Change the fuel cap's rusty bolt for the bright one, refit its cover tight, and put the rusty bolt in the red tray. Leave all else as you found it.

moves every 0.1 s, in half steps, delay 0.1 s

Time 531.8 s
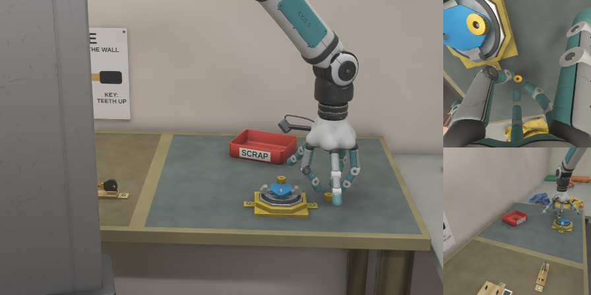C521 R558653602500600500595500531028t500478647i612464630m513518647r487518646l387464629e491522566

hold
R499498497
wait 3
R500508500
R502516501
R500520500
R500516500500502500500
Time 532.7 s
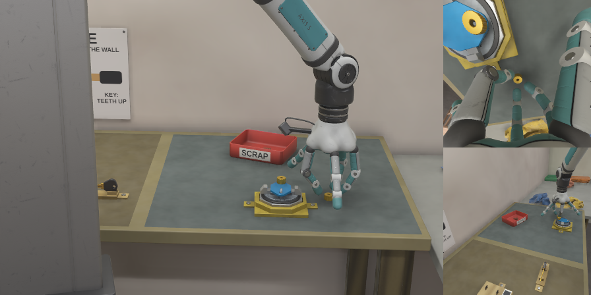C521 R559655602500600500595500531028t500478647i612464630m513518647r487518646l387464629e492524566

R500510500
R500504500500500500500
hold
hold
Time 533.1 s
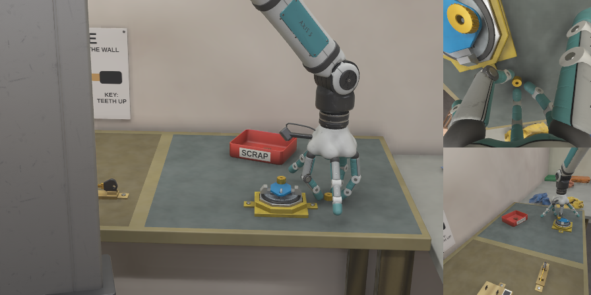C521 R559657602500600500595500531028t500478647i612464630m513518647r487518646l387464629e492526567

Rt500502500i501500499m499499500r501499500
Rt500505500m497496500r503496500
Rt500505500
Rt500506500m497496500r503496500
Rt500505500m497496500r503496500
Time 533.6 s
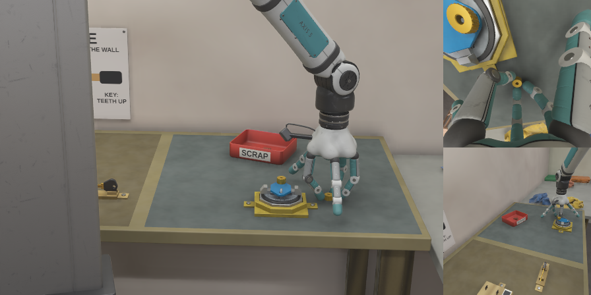C521 R559657602500600500595500531020t500483647i611464631m511515647r489515647l387464629e492526567

Rt500506500m497496500r503496500
Rt500501500m500499500r502498500
Rt500504497m498497498r502498498l501500501
Rt500508495i499500501m496494496r504495496l505501504
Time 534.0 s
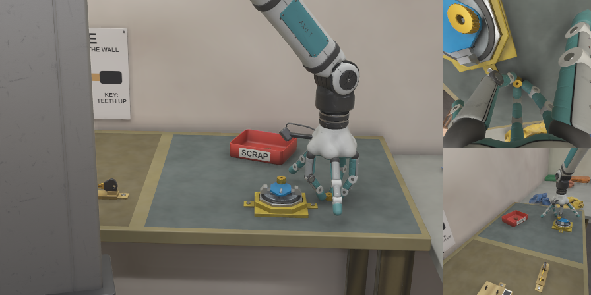C521 R559657602500600500595500531016t500485648i611464631m510513648r490513648l387464629e492526567

Rt500510494i496501504m494493495r504494495l506502505
Ri493502506m495493495l506502505
Ri493502506r504494496l506502505
Ri494502505l506502505
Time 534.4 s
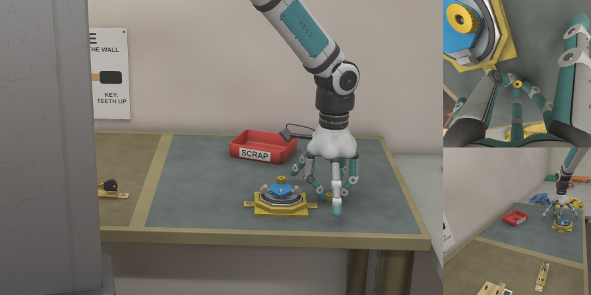C521 R559657602500600500595500531014t500486647i606465635m509513647r491513646l393465634e492526567

Ri495502503l506502504
Rl506502504
R498496499l507502504
R498492499i501500499l507502504
